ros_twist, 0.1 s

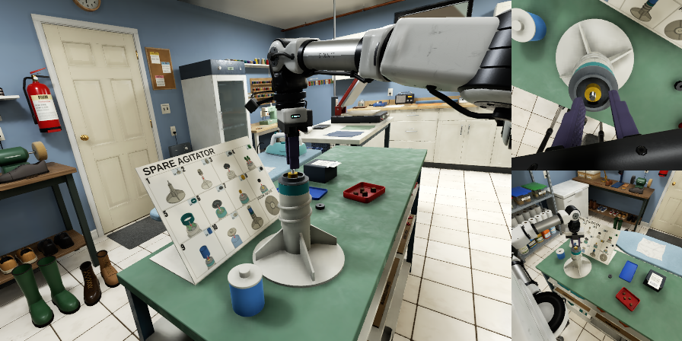R 575 336 249, 0 0 -100, 84 -54 0, 31. Base. Camera 155 719 403, 80 -53 -29, -57 -81 -9

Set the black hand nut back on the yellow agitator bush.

twist: {linear: {x: 0.086, y: -0.154, z: 0.010}, angular: {x: 0.00, y: 0.00, z: 0.66}}
gripper: {position: 0.034}
cmd_vel: {linear: {x: 0.000, y: 0.000}, angular: {z: 0.00}}
